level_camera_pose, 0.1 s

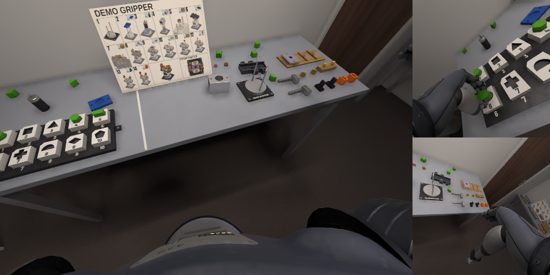R 410 198 288, 0 100 0, 36 0 93, 96, tips 15 -12 123, 21 106 124, 4 106 125, -13 107 122, -28 104 102. L -672 446 219, 0 100 0, 33 0 -95, 17, tips 14 -30 124, 24 -62 126, 6 -62 125, -10 -43 56, -22 -42 51. Base. Camera 505, 0 84 55, 100 0 0
R603549322500600500536500593096t500500500i500500500m500500500r500500500l500500500 L332611305500600500533500405017t500500500i500500500m500500500r500500500l500500500 B500500500

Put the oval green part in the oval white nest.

L332613305500600500533500405003t502480493i498510497m499511495
